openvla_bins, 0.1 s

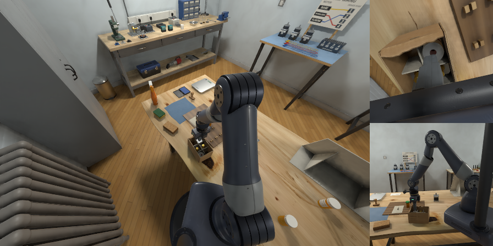R 98 106 824, 0 61 79, 88 -37 29, 0. Base. Camera 810, 0 -61 -79

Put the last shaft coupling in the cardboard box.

128 131 131 128 128 128 0 128 128 128
